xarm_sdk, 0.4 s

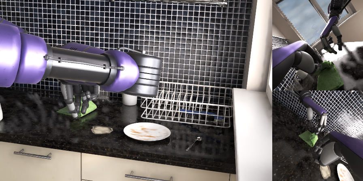R 608 282 67, 14 11 -98, 76 63 18, 23, tips 26 57 218, 41 106 219, 11 106 219, -17 71 115, -37 69 105. L 681 444 102, 29 -47 -83, -43 71 -56, 0, tips 27 -66 217, 41 -91 220, 11 -91 220, -18 -75 98, -39 -74 89. Camera -12 -1170 614, 52 81 -27, 85 -53 4
right.set_servo_cartesian([608.2, 282.4, 66.8, 169.8, 0.0, 129.8])
right.set_gripper_position(115)
right.move_thumb(25.9, 57.4, 217.7)
right.move_index(41.3, 106.1, 219.5)
right.move_middle(11.2, 106.5, 219.4)
right.move_ring(-17.1, 70.5, 115.2)
right.move_little(-37.3, 68.6, 104.7)
left.set_servo_cartesian([681.0, 443.7, 102.1, -146.2, 0.1, -148.8])
left.set_gripper_position(0)
left.move_thumb(26.7, -66.1, 217.3)
left.move_index(41.4, -90.8, 219.9)
left.move_middle(11.2, -91.0, 220.0)
left.move_ring(-17.7, -74.6, 97.9)
left.move_little(-38.6, -73.7, 89.1)

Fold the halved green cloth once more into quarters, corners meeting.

right.set_servo_cartesian([608.1, 282.8, 66.6, 169.8, 0.0, 129.8])
right.set_gripper_position(117)
right.move_thumb(26.1, 57.3, 217.5)
right.move_index(41.3, 106.7, 219.4)
right.move_middle(11.1, 106.6, 218.9)
right.move_ring(-17.2, 70.6, 115.1)
right.move_little(-36.9, 68.6, 104.7)
left.set_servo_cartesian([666.2, 469.0, 91.6, -137.2, 0.1, -148.7])
left.move_thumb(28.9, -88.1, 210.0)
left.move_index(38.0, -77.7, 214.7)
left.move_middle(10.1, -80.4, 214.0)
left.move_ring(-18.2, -75.2, 97.4)
left.move_little(-37.7, -73.6, 89.2)
